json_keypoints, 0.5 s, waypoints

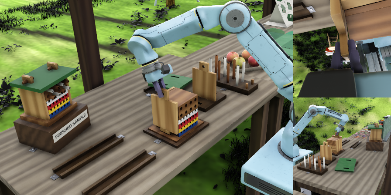R 476 286 188, -42 0 -91, 0 -100 -1, 12. Base. Camera -293 1087 771, 64 -61 -47, -71 -70 -8
{"arm": {"points": [527.4, 285.0, 296.2, 476.4, 301.4, 187.6, 476.5, 269.8, 187.4]}, "base": [0.0, 0.0, 0.000]}

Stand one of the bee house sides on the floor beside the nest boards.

{"arm": {"points": [527.9, 284.3, 281.9, 476.5, 295.6, 173.6, 476.4, 275.6, 173.4]}}
